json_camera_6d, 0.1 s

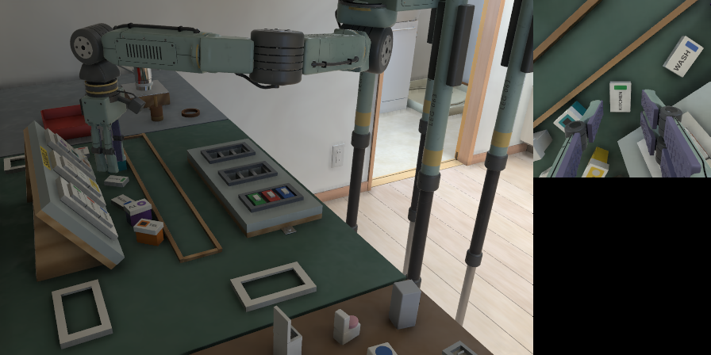R -331 -42 1102, 0 89 46, -21 45 -87, 43. Base. Camera 540, 0 -88 -47
{"arm": {"position": [-0.331, -0.042, 1.102], "rotation": [0.977, 0.096, -0.188, -0.211, 0.454, -0.866], "gripper": 0.043}, "base": [0.000, 0.000, 0.000]}

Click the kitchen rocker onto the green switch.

{"arm": {"position": [-0.332, -0.039, 1.104], "rotation": [0.977, 0.096, -0.189, -0.211, 0.454, -0.865], "gripper": 0.044}, "base": [0.000, 0.000, 0.000]}
